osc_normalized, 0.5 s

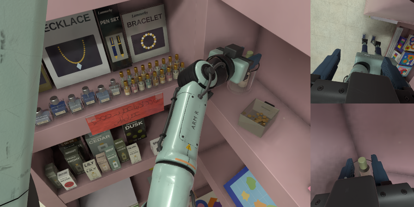R 300 -557 1412, 35 -90 -26, -93 -36 -1, 40. L 311 174 1273, 0 0 -100, 0 -100 0, 94. Camera -113 -154 1803, 66 -21 -72, -38 -92 -8

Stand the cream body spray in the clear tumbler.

[-0.085, 0.329, 0.061, 0.000, 0.000, 0.000, 0.15, 0.000, 0.000, 0.000, 0.000, 0.000, 0.000, -1.00]
